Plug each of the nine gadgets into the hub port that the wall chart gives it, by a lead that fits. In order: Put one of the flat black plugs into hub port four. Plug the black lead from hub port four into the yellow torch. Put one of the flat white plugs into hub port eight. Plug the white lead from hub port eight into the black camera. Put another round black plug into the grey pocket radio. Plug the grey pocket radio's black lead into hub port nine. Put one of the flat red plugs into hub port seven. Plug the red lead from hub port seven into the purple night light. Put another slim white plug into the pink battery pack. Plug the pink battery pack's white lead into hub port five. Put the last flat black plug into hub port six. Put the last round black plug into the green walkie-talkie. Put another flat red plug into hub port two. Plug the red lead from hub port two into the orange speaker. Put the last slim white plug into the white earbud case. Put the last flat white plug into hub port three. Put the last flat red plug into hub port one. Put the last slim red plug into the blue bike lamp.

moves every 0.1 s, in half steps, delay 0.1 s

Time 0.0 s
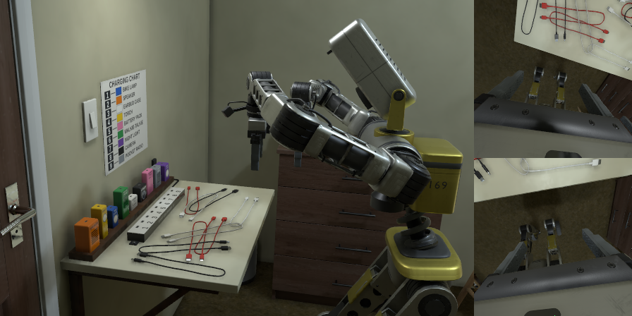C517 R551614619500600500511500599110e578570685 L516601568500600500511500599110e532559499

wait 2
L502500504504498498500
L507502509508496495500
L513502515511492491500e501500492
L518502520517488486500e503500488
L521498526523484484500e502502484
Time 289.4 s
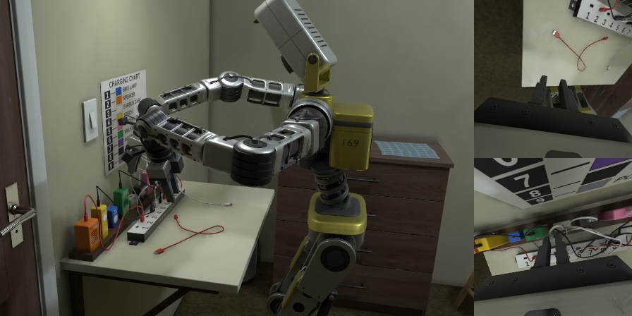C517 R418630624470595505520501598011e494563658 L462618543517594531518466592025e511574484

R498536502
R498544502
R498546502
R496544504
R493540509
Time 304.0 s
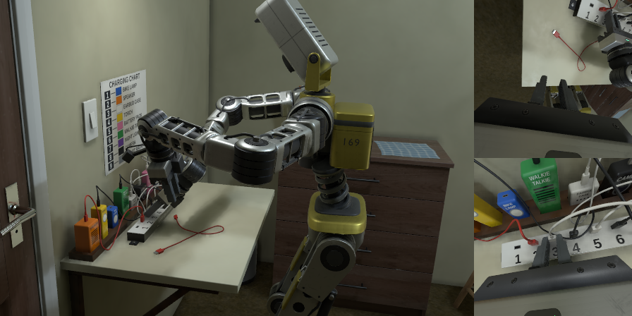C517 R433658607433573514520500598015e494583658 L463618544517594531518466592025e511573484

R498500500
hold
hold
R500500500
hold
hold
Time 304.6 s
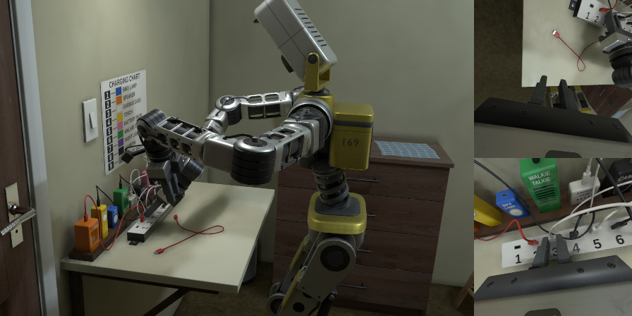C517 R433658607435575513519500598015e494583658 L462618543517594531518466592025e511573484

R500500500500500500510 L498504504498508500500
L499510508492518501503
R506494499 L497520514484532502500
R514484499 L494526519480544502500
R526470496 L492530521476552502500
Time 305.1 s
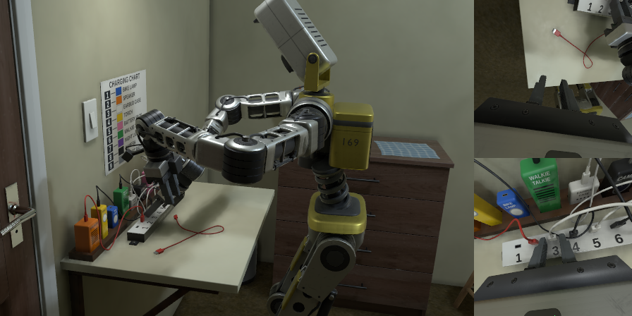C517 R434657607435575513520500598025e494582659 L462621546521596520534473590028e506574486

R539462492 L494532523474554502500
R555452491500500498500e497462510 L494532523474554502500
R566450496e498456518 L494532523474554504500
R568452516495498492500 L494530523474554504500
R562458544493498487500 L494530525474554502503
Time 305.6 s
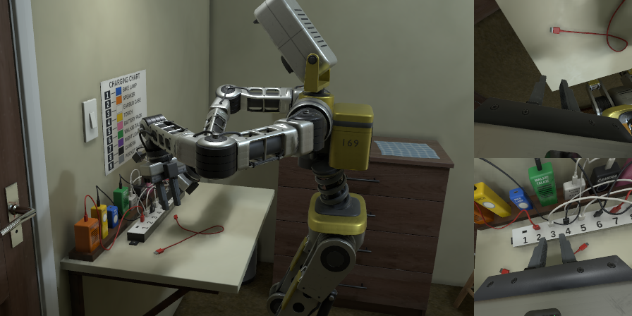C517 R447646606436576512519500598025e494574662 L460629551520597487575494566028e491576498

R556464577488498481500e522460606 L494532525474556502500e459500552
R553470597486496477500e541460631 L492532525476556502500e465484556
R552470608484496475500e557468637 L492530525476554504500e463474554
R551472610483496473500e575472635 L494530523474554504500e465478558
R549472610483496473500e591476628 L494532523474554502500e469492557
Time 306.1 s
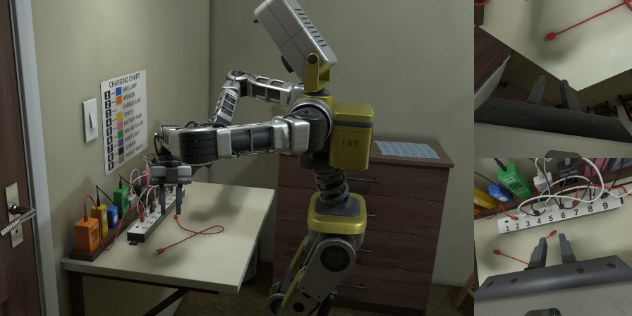C517 R462636628451587500517509598025e502564691 L458637558503591458598506521031e481574513

R550472608483496473500e602486617 L494532523474554502500e473502557
R550470608483494473500e612490604 L494532523476554502500e476492561
R553470610483494473500 L494532523476556502500
R553472611483496473500 L492530523474556504500
R551472612483496473500 L494532523474554504500
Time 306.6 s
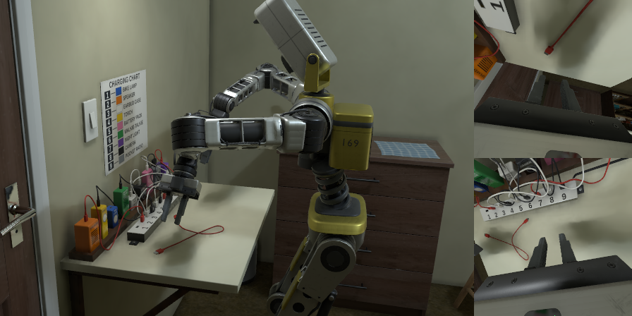C517 R475628657473595485515520597025e529561720 L456646564475578443595507468031e474572528

R551472612483496473500 L494534521478548502500e489508551
R551470612481496474500 L494538517480542502500e494516539
R550472608482494476500 L491542507486530501500e498530520
R546474602484494477500 L492548497494516501500
R536482579488496481500 L493542495498508500500
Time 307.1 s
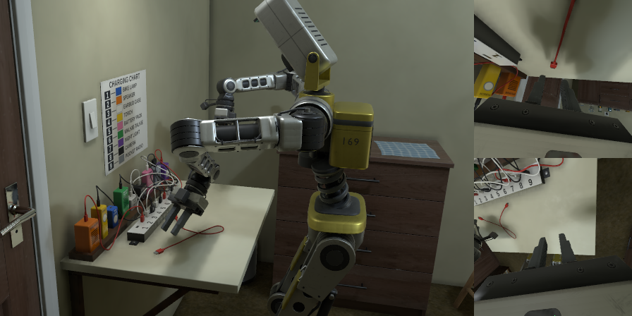C517 R489621686495595469517532593025e556565731 L454656568452567444576500436031e472577540

R523486552493498487500 L494526497
R513494527 L498514498
L500504498
hold
hold
hold
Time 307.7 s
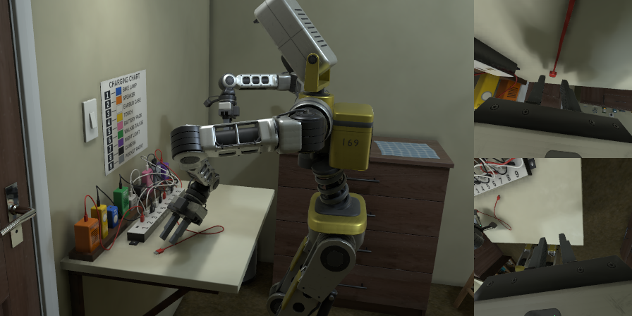C517 R493618695503593464518535592025e562568732 L454661567451567444575500434031e472581540

L496502496500498500497
L493506491500496500495
L489510485500494500500
L484514481500494500500
L484518481
L489518485500498500500
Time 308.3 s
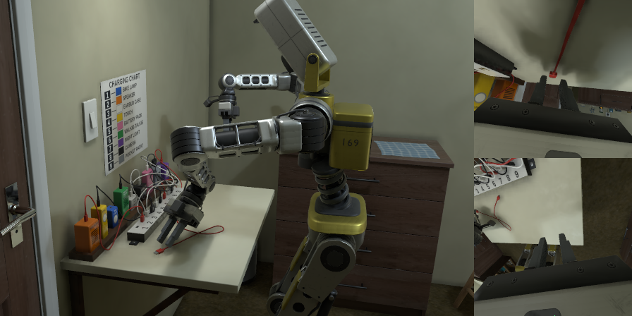C517 R493618696503593464518535592025e562567732 L451663564453567443577500436026e473582539

L493516491
L496510496
hold
L500502500
L500502500500500500474
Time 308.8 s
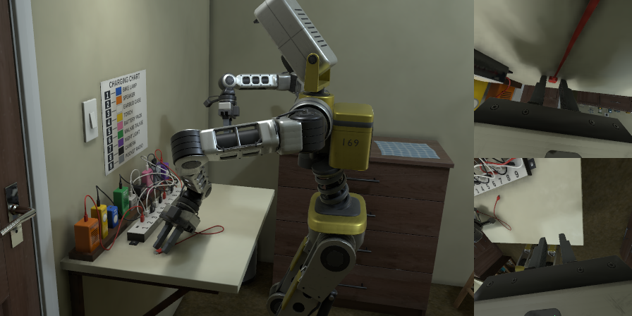C517 R493618695503593464518535592025e562567732 L449666562453567442578500437025e473584538

hold
hold
hold
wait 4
L500492500
L500480500502498500500
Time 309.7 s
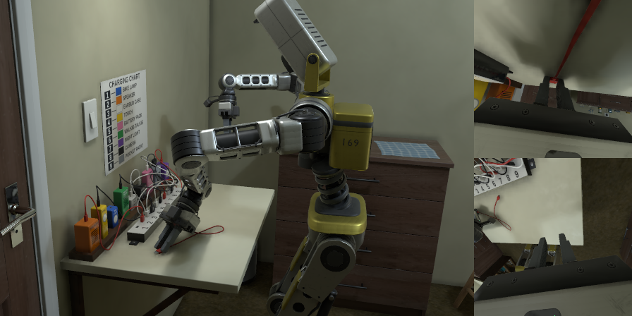C517 R493618696503593464518535592025e562567732 L449666562453567442578500437015e473584538

L502456502504490498500
L507436505508478497500
L511420511516464495500
L513414513521452492500e502456478
Re500502500 L515410515523444490500e504452480
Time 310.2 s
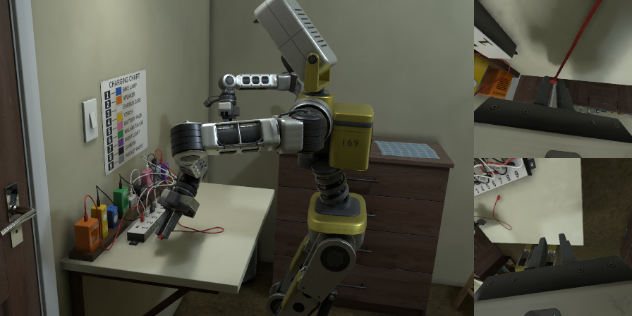C517 R493618696503593464518535592025e562567732 L451653563464572441586502450015e473577534

L515408515523442492500e506438483
L515406515524442494500e511424485
L516406517526442496500e514428483
L518408516526442500500e520432478
L518408516524442504500e523442472
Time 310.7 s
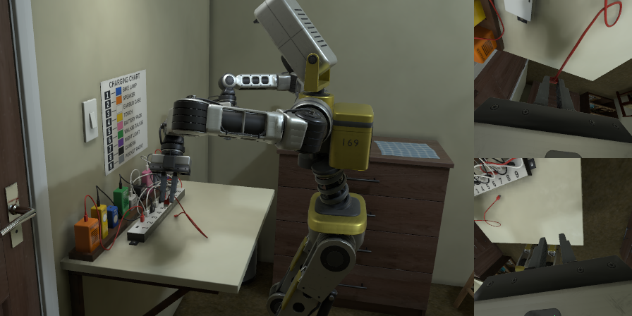C517 R493618696503593464518535592025e562568732 L455629567498586449600502500015e475560529

L518408516523442506500e525456465
L515408515523442508500e525466463
L515408515523444510500e527466465
L515408515523444512500e529468465
L516408517520444516500e531464469
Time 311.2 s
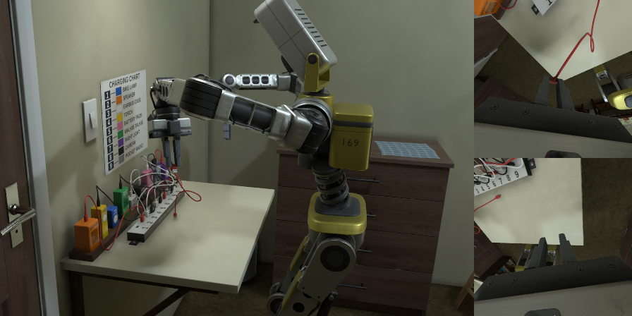C517 R493618695503593464518535592025e562568732 L459604571513596474586502552015e482548520

L516408517516442519500e532460477
L518408516516442519500e532460481
L517408514516442521500e535460483
L523412510512444523500
L531418505510444523500
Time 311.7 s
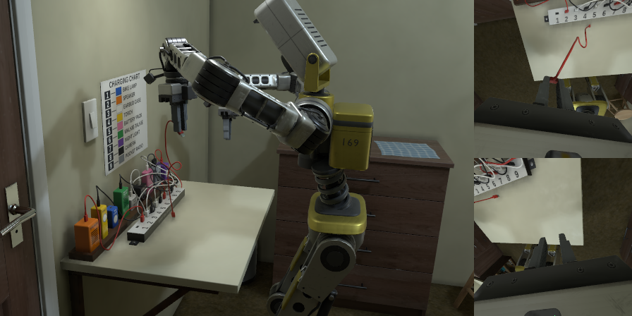C517 R493618696503593464518535592025e562568732 L464579576504600495547502588015e491538514

L546426496508442523500
L559434484504442524500
L566440480500444524500e558460480
L568444477498444524500e561456488
L568446477496444522500e552460497
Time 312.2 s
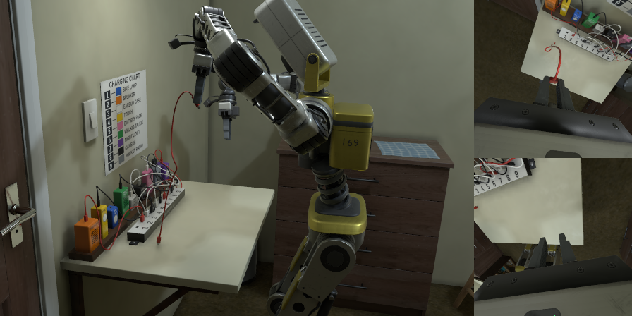C517 R493618695503593464518535592025e562568732 L477560574482598498496502600015e504528508

L564452480494446523500e543462506
L545484488494456519500
L522516498495468513500
L506522501499482506500
hold
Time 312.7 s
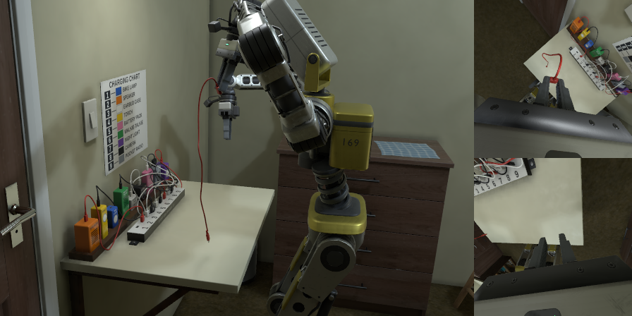C517 R493618696503593464518535592025e562568732 L490553570468593483455501589015e514519509

L500500500
hold
hold
hold
hold
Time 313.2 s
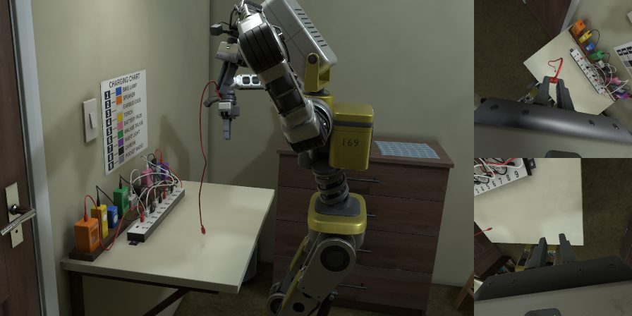C517 R493618695503593464518535592025e562568732 L490554570468593482452500588015e514519510

hold
hold
L481550510
L464602520
L452626525e453522515
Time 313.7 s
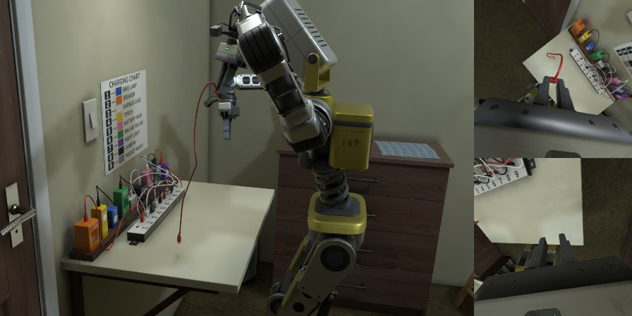C517 R493618695503593464518535592025e562568732 L489557571468593482452500588015e512520510

L452622525500502502500e454522520
L448618523500508504500e450528521
L442614522501516508500e448534521
L434608520499522512500e450538519
L429604519499526514500e452542519
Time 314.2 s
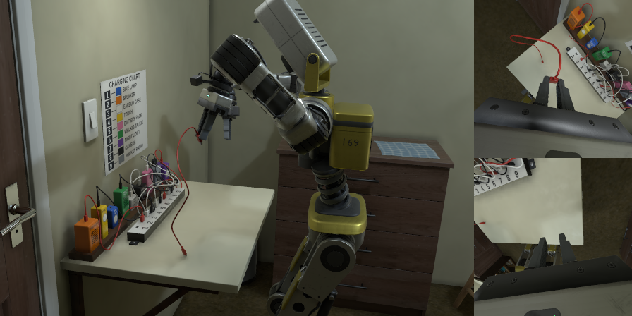C517 R493618696503593464518535592025e562568732 L475590577465592483457500590015e499527515

L427604519499528514500e454546518
L427604519500530516500
L425602517498528516500
L425602517498528516500e455570514
L425602519499530514500e458592504
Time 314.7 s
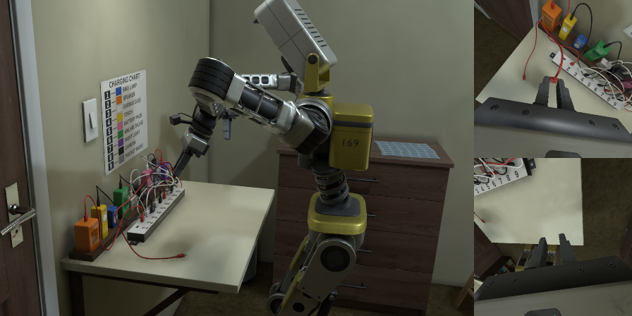C517 R493618695503593464518534592025e562568732 L456618581451587492480498598015e486540521

L427600517499530514500e465600495
L429588515500528516500e475594494
L431576515498528516500e484580498
L437558512498526516500
L447546509499524514500e497550494
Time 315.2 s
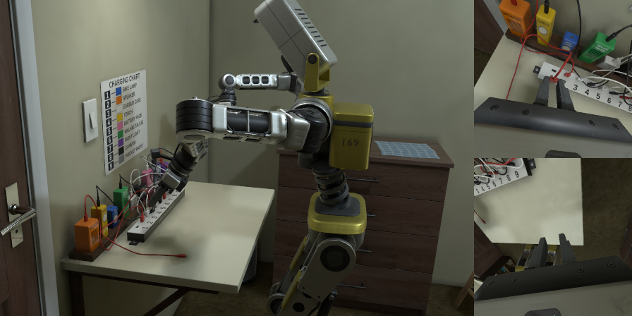C517 R493618695503593464518535592025e562568732 L438642586440580505506499600015e478563521

L463540508499518510500e499546492
L476538502499510506500e498542500
L488530501
L496522500
hold
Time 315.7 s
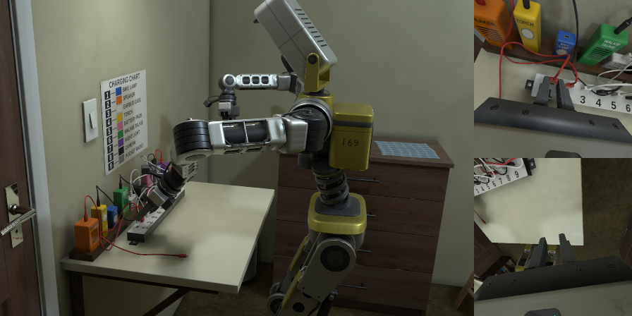C517 R493618695503593464518534592025e562568732 L429653588435575512519501598015e477574521

L500502500
hold
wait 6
L500504500502500500500
L500508500504500502500
L500510500
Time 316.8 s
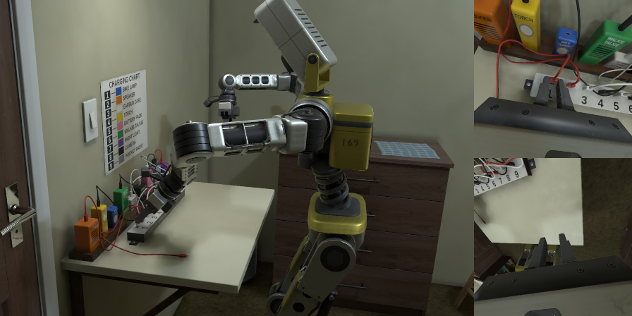C517 R493618696503593464518535592025e562568732 L429655588435575513519500598015e477575521

L500512500
L502516500
L504520500
L504524500
L506530499
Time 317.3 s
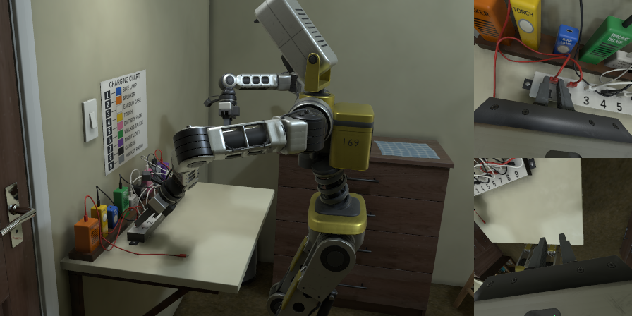C517 R493618695503593464518535592025e562568732 L429657588433573513519499598015e477578521

L506530497
L506526497
hold
L506524499
L504512500
L502500500e498488502
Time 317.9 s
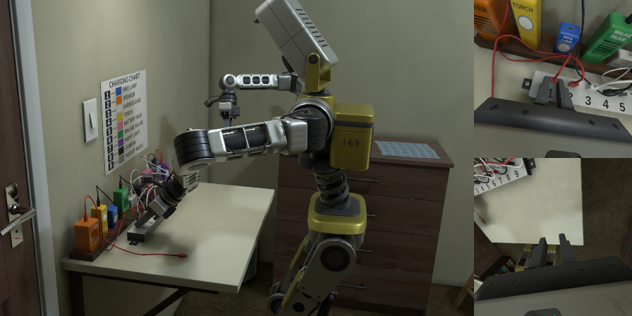C517 R493618695503593464518535592025e562568732 L429659588432572514519499598015e477579521

L502498500e498488502
L502496500e498490502
hold
hold
hold
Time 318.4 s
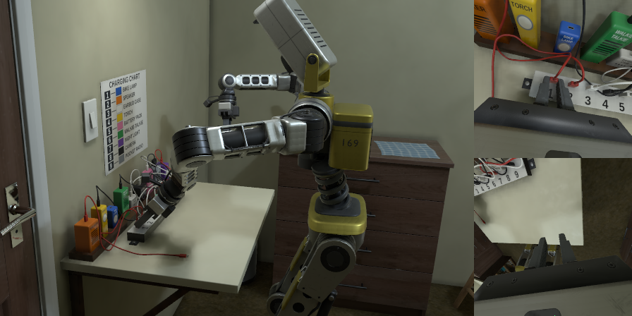C517 R493618696503593464518535592025e562568732 L429659588434574513519499598015e477577521

L502496500500500500510
hold
hold
hold
hold
L506494497
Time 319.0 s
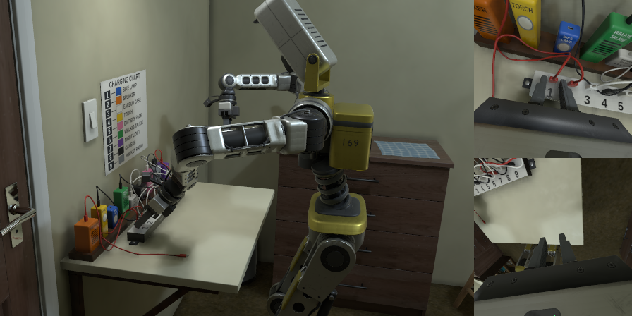C517 R493618695503593464518535592025e562568732 L429658588434574514519499598025e477577521

L514486497
L526472494
L539462492
L555454489500500498500
L563452486500500496500e515468470
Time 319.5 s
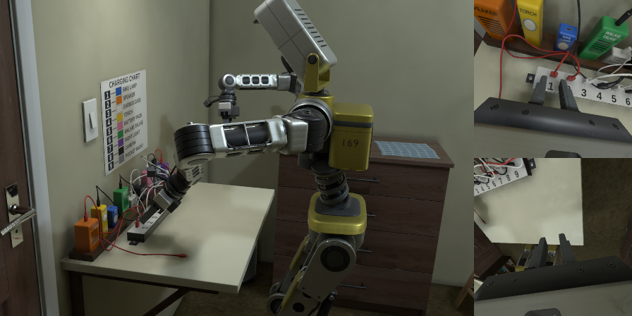C517 R493618696503593464518535592025e562568732 L435653586434574514519499598025e478575518

L558460478496498484500
L547472471495498468500
L533488465491498453500
L522496460491498443500
L518500460490498437500
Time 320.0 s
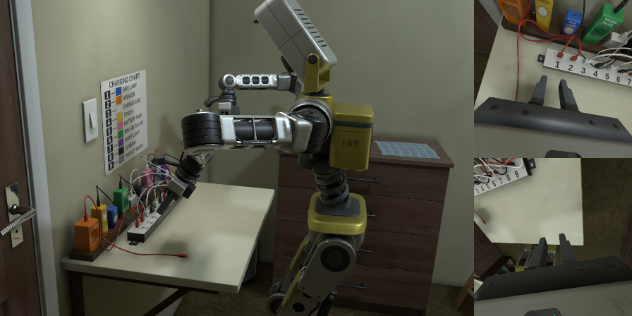C517 R493618695503593464518535592025e562568732 L448644580451587510518499598025e483565510

L518500462490496437500
L516506462490496437500
L516512462492498434500
L519518464492498434500
L519520466490498437500e472526545
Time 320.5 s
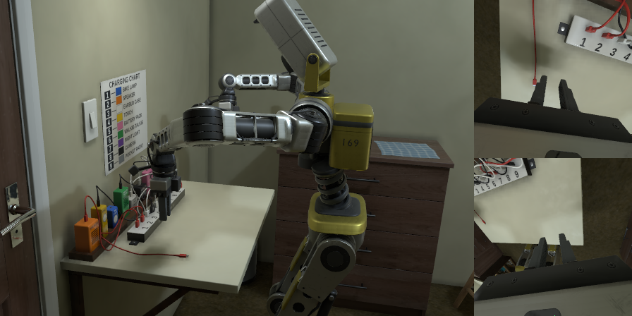C517 R493618696503593464518535592025e562568732 L453645569507600501515498599025e483563511

L517522468490498437500
L515524466490498439500
L515528466490498441500
L515532470491498449500
L516540480495498464500
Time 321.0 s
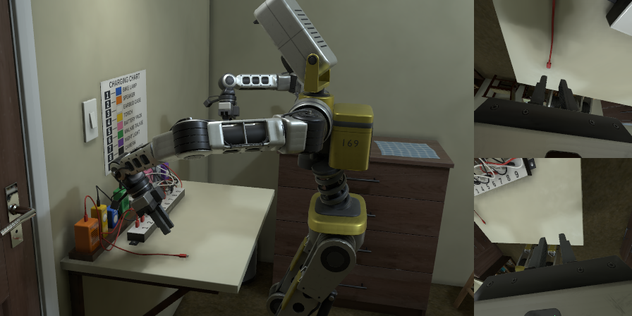C517 R493618695503593464518534592025e562568732 L457651560560580494512499599025e476575524

L517544486496498480500
L513538493497500492500
L508528497
L502516500
hold
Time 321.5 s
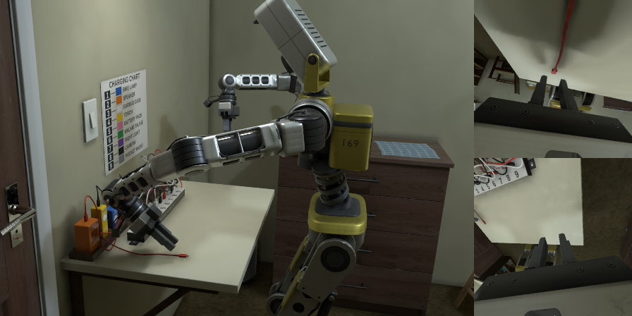C517 R493618695503593464518535592025e562568732 L461660557574567492511500599025e475587532

hold
hold
hold
L504502500
L510506499500498500496
L518510498500496500500
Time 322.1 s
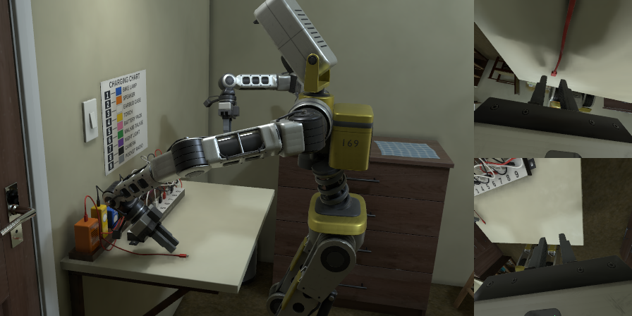C517 R493618696503593464518535592025e562568732 L462662557574567492511500599025e475587531

L522516500500496500497e501498490
L520518500
L514518499
L508514497
L504510500
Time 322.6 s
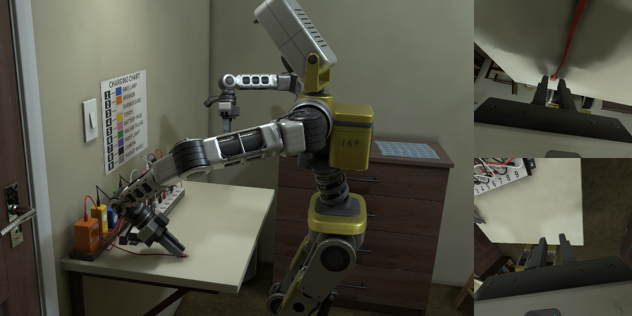C517 R493618696503593464518535592025e562568732 L466666557574567494508500600020e476587529

hold
hold
L502502500500500500480
hold
hold
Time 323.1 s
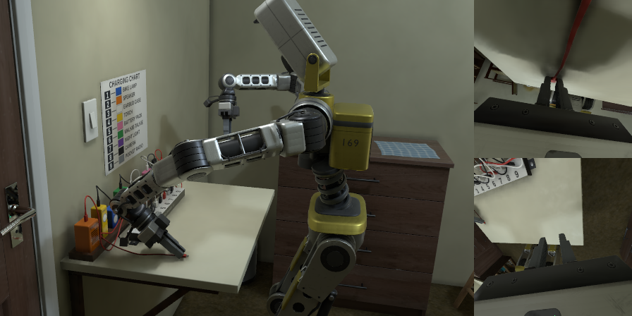C517 R493618696503593464518535592025e562568732 L466666557574567494508500600011e476588529

L500502500
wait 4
L500492500
L498480502
L489460507501500506500
L477444516501500514500
L460434528504502524500
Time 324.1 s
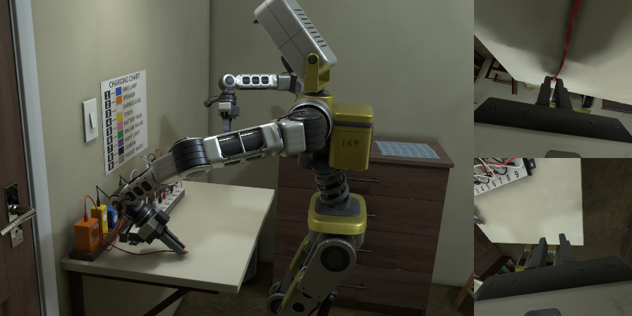C517 R493618695503593464518535592025e562568732 L466662557573568494508500600011e476585527

L445430539505504532500e498438496
L436430544506504538500e496438504
L434434548506504540500e499446506
L429444551506504540500e496456518
L423456554506502540500e493462531
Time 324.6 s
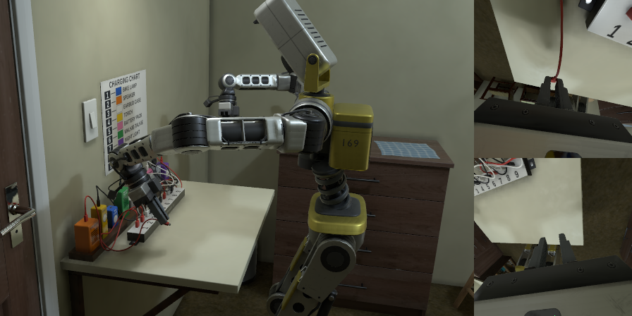C517 R493618696503593464518535592025e562568732 L451644567550587495512499599011e475570526

L417468558506502540500
L415476560506504540500
L415478560506504540500
L413480560506504540500
L415484556506504540500e496490545
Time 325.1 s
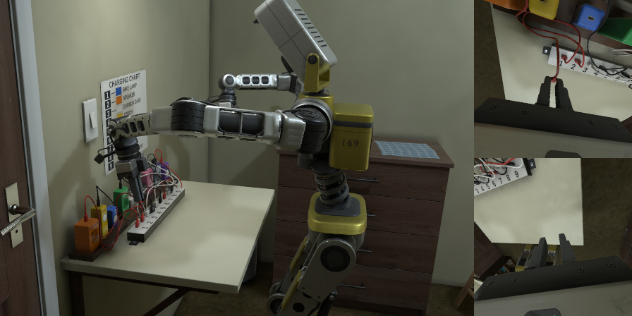C517 R493618695503593464518534592025e562568732 L430635583516599499515499599011e473564536

L420492548506504540500
L427502533506504540500
L438512522505502536500
L455514510503502528500
L471512507502502518500
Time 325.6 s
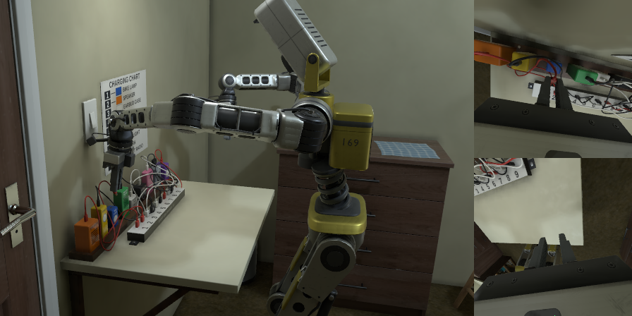C517 R493618695503593464518534592025e562568732 L410634594481598504519500598011e472564545

L486508503501502510500
L496504500
hold
hold
hold
